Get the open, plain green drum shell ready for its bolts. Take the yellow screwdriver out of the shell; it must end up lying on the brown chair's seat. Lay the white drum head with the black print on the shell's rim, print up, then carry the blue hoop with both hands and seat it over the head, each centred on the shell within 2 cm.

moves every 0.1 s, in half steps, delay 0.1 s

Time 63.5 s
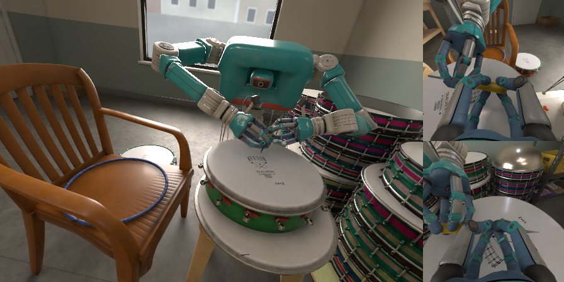C528 R545563372584541464446565446004t500491623i508500622m500508623r492500623e454519442 L555564390408537516489439579018t500515622i515500622m500484622r484500622e657557429

Rt500494500r492500500 Lt498478486i472503481m494531478r532502476
Rt500497500i504500500 Lt498478486i472503481m494531478r532502476
Lt498478486i472503481m494531478r532502476
R494494503 Lt498478486i472503481m494531478r532502476
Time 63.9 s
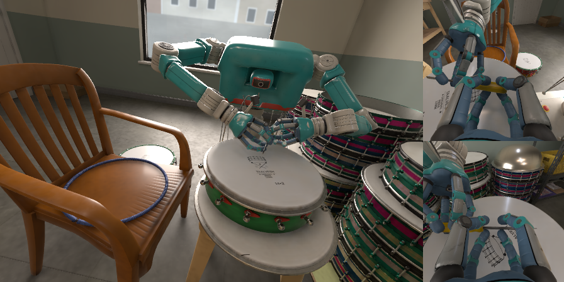C528 R545563372584541464446565446025t500481623i519500623m500519623r481500623e454519442 L555564390408537515489439578018t500515622i515500622m500484622r484500622e658557429

R479486510 Lt498478486i472503481m494531478r532502476
R470480517502502498500 Lt498478486i472503481m494531478r532502476
R476480517513506495500 Lt498478486i472503481m494531478r532502476
R486484515521510492500 L500494500t498478486i472503481m494531478r532503476
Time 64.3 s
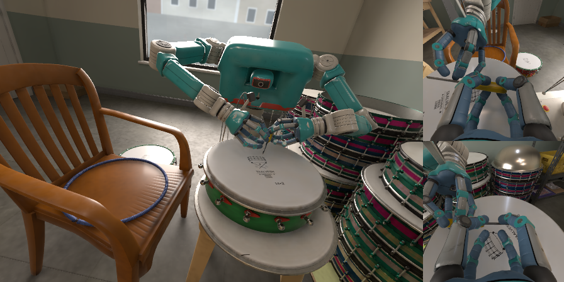C528 R541560374584540464446565447027t500480623i520500623m500520623r480500623e450517444 L555564390408537515489439578018t500515622i515500622m500484622r484500622e658557429

R495486509527512489500 L500490500t498478486i472503481m494531478r532503476
R497488508532514487500 L500486502t498478486i472503481m494531478r532503476
R499490508532516487500 L500486502t498478486i472503481m494531478r532503476
R499490508532516487500 L500486502t498478486i472503481m494531478r532503476
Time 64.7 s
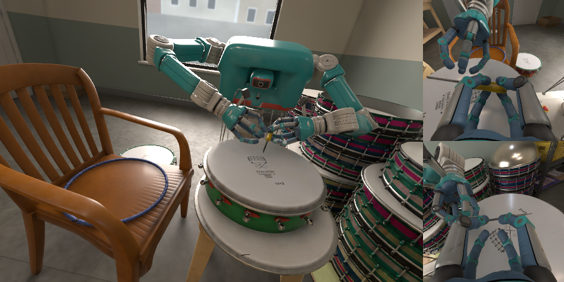C528 R539558376584541465448578466027t500480623i520500623m500520623r480500623e448513446 L555563390408537515489439578018t500515622i515500622m500484622r484500622e658556429

R499490508532516487500 L500484502t498478486i472503481m494531478r532503476
R501490508532516487500 L502486502t498478486i472503481m494531478r532503476
R501488508532514487500 Lt498478486i472503481m494531478r532503476
R499488508532514487500 Lt498478486i472503481m494531478r532503476
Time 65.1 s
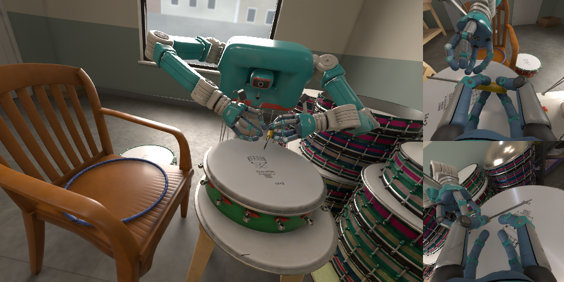C528 R539557378584541464454588491027t500480623i520500623m500520623r480500623e448510446 L555560390408537515488439578018t500515622i515500622m500484622r484500622e658555428

R499490508529514489500 Lt498478486i472503481m494531478r532503476
R501492508523512491500 Lt498478486i472503481m494531478r532503476
Lt498478486i472503481m494531478r532503476
Lt498478486i472503481m494531478r532503476
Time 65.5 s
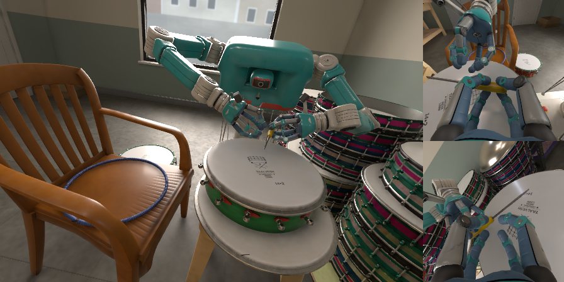C528 R539555379584541464462591515027t500480623i520500623m500520623r480500623e447507446 L555560390408537515489439578018t500515622i515500622m500484622r484500622e658555428

Lt498478486i472503481m494531478r532503476
Lt498478486i472503481m494531478r532503476
Rt500499501i502500501m500501501r498500501 Lt498478486i472503481m494531478r532503476
Rt500488504i517500504m500512503r483500504 L500496500t498478486i472503481m494531478r532503476
Rt500472505i540500503m500530504r460500503 Lt498478486i472503481m494531478r532503476
Rt500455501i558500494m500544501r442500495 Lt498478486i472503481m494531478r532503476
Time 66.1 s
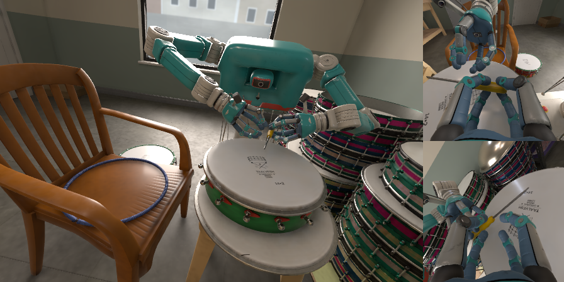C528 R539555379584541464463591516038t500474626i528500626m500525625r472500626e447507446 L555560390408537515489439578018t500515622i515500622m500484622r484500622e658555428

Rt500459497i560500483m500542497r440500483 Lt498478486i472503481m494531478r532503476
Rt500474495 Lt498478486i472503481m494531478r532503476
Rt500489496m500514496 Lt498478486i472503481m494531478r532503476
Rt500496498i509500493 Lt498478486i472503481m494531478r532503476
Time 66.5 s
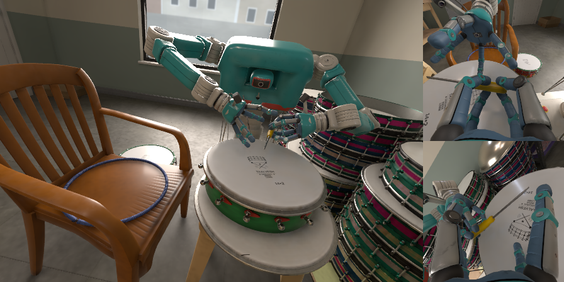C528 R539555379584541464463591516126t500430624i590500614m500569625r410500614e447507446 L555560390408537515489439578018t500515622i515500622m500484622r484500622e658555428

Rr495500496 Lt498478486i472503481m494531478r532503476
Rt500507500m500496500 Lt498478486i472503481m494531478r532503476
R504500500t500506500m500496500 Lt498478486i472503481m494531478r532503476
R508500501 Lt498478486i472503481m494530478r532503476
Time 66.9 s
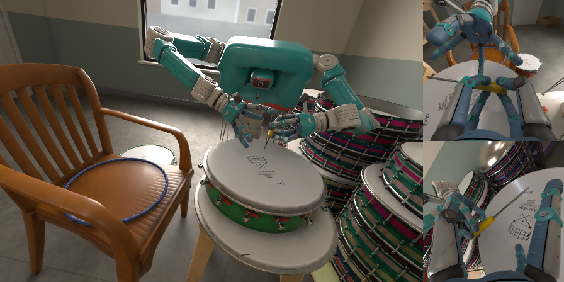C528 R539555379584541464463591516125t500431624i596500609m500570624r404500609e447507446 L555560390408537515489439578018t500515622i515500622m500484622r484500622e658555428

R510500499t500503499m500497499 Lt498478486i472503481m494530478r532503476
R510500499t500503500m500497500 Lt498478486i472503481m494530478r532503476
R510502499t500503500m500496500 Lt498478486i472503481m494530478r532503476
R510502501t500503500m500496500 Lt498478486i472503481m494530478r532503476
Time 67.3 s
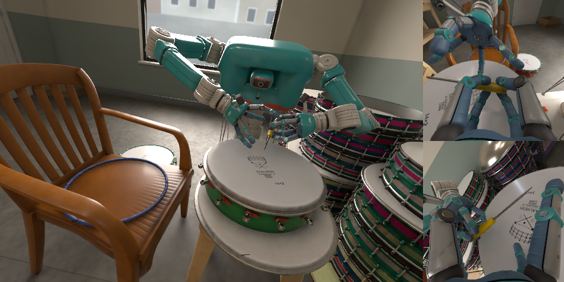C528 R542556379584541464463591516116t500436623i596500609m500566624r404500608e449508445 L555560390408537515489439578018t500515622i515500622m500484622r484500622e658555428

R510502501 Lt498478486i472503481m494530478r532503476
R512500501t500503500m500496500 Lt498478486i472503481m494530478r532503476
R512500501m500496500 Lt498478486i472503481m494530478r532503476
R510500499t500503500 Lt498478486i472503481m494530478r532503476
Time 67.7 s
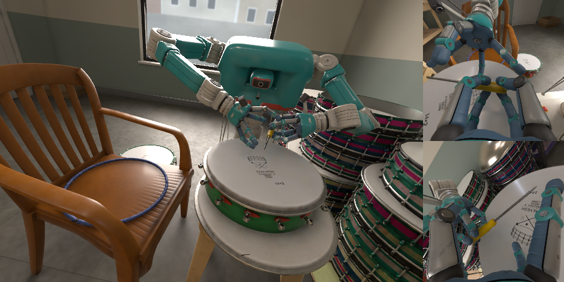C528 R544557378584541464463591516108t500439623i596500609m500561624r404500608e450509444 L555560390408537515489439578018t500515622i515500622m500484622r484500622e658555428

R508502499m500496500 Lt498478486i472503481m494530478r532503476
R510502501t500503500m500496500 Lt498478486i472503481m494530478r532503476
R510500501t500503500 Lt498478486i472503481m494530478r532503476
R510500499t500503500m500496500 Lt498478486i472503481m494530478r532503476
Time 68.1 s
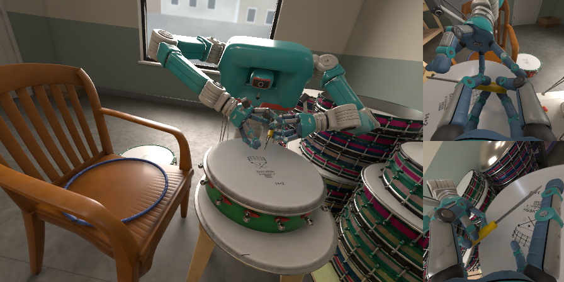C528 R546558378584541464463591516101t500442623i596500609m500557624r404500608e452509443 L555560390408537515489439578018t500515622i515500622m500484622r484500622e658555428

R510502499t500503500m500496500 Lt498478486i472503481m494530478r532503476
R510502501t500503500m500496500 Lt498478486i472503481m494530478r532503476
R510500501t500503500m500496500 Lt498478486i472503481m494530478r532503476
R510500499t500503500m500496500 Lt498478486i472503481m493530478r532503476
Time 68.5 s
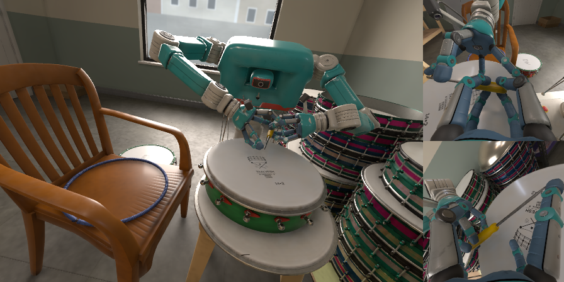C528 R548559378584541464463591516093t500446623i596500609m500553623r404500608e453510442 L555560390408537515489439578018t500515622i515500622m500484622r484500622e658555428

R510500499t500503500m500496500 Lt498478486i472503481m493530478r532503476
R508500501t500503500m500496500 Lt498478486i473503481m493530478r532503476
Rt500503500m500496500 Lt498478486i473503481m493530478r532503476
R502498502t500503500m500496500 Lt498478486i473503481m493530479r532503476
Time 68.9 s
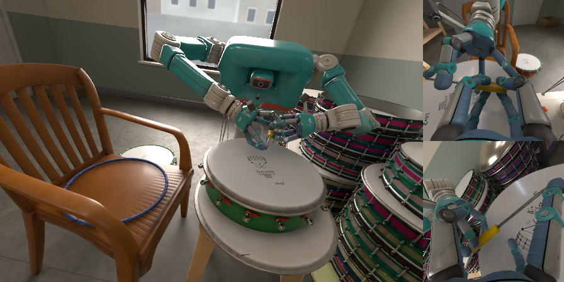C528 R550559377584541464463591516085t500450623i597500608m500548623r404500608e455510441 L555560390408537515488439578018t500515622i515500622m500484622r484500622e658555428

Rt500503500m500495500 Lt498478485i473503481m493530478r532503476
Rt500503500m500495499 Lt498478485i473503481m493530478r532503476
Rt500503500m500495498 Lt498478485i473503481m493530478r532503476
Rt500504500m500495496 Lt498478486i473503482m493530479r532503477
Rt500505499m500495495 Lt498478486i473503482m493530479r532503477
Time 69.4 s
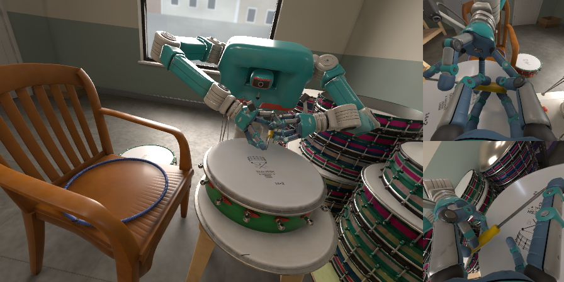C528 R550559377584541464463591516075t500453623i597500608m500542623r404500608e455511441 L555560390408537515488439578018t500515622i515500622m500484622r484500622e658555428

Rt500505498m500496495 Lt498478486i473503481m493530479r532503476
Rt500505497m500496495 Lt498478485i473503481m493530478r532503476
Rt500505495m500496495 Lt498478485i473503481m493530478r532503476
Rt500505495m500495495 Lt498478486i473503482m493530479r532503477
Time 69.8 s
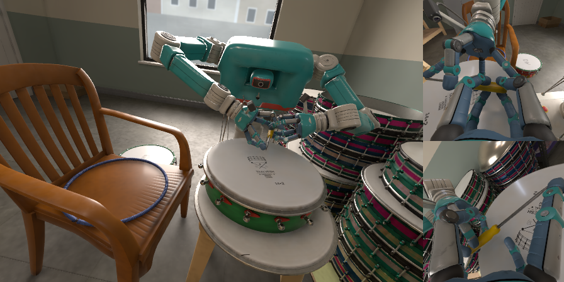C528 R550559377584541464463591516063t500459621i597500608m500536617r404500608e455511441 L555560390408537515488439578018t500515622i515500622m500484622r484500622e658555428

Rt500505495m500495496 Lt498478486i473503482m493530479r532503477
Rt500504496m500495498 Lt498478486i473503482m493530479r532503477
Rt500503497m500495499 Lt498478485i473503481m493530478r532503476
Rt500502497 Lt498478486i473503482m493530479r532503477
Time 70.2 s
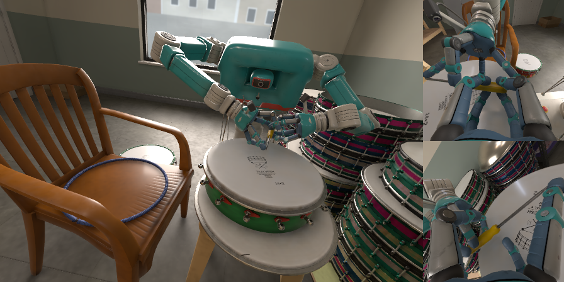C528 R550559377584541464463591516051t500466615i597500608m500530612r404500608e455511441 L555560390408537515488439578018t500515622i515500622m500484622r484500622e658555428

Rt500503497m500494500 Lt498478486i473503482m493530479r532503477
Rt500504498m500494500 Lt498478486i473503482m493530479r532503477
Rt500504499 Lt498478486i473503482m493530479r532503476
Rt500503499m500494499 Lt498478486i473503482m493530479r532503476
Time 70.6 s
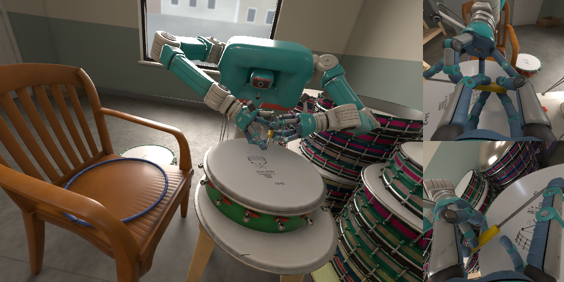C528 R550559377584541464463591516042t500469612i597500608m500525612r404500608e455511441 L555560390408537515488439578018t500515622i515500622m500484622r484500622e658555428

Rt500503500m500494500 Lt498478486i473503482m493530479r532503476
Rt500502500m500495500 Lt498478486i473503482m493530479r532503476
Rt500506500m500495500 Lt498478486i473503482m493530479r532503476
Rt500506500m500495500 Lt498478485i473503481m493530479r532503476
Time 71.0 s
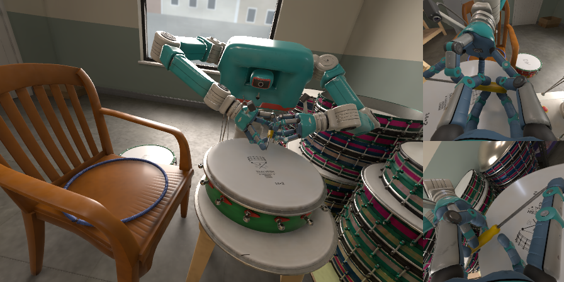C528 R550559377584541464463591516032t500473611i597500608m500518611r404500608e455511441 L555560390408537515488439578018t500515622i515500622m500484622r484500622e658555428

Rm500495500 Lt498478485i473503481m493530479r532503476
Rt500505500m500495500 Lt498478486i473503482m493530479r532503476
Rt500505500m500494500 Lt498478486i473503482m493530479r532503476
Rt500505500m500499500 Lt498478486i473503482m493530479r532503476
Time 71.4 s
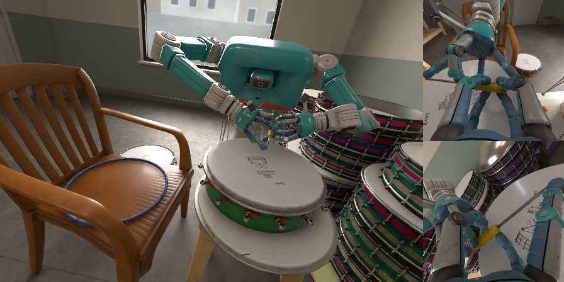C528 R550559377584541464463591516021t500479611i597500608m500513612r404500608e455511441 L555560390408537515488439578018t500515622i515500622m500484622r484500622e658555428

Rt500505500m500500499 Lt498478485i473503481m493530479r532503476
Rt500505500 Lt498478485i473503481m493530479r532503476
Rt500505499 Lt498478486i473503482m493530479r532503476
Rt500505500 Lt498478486i473503482m493530479r532503476
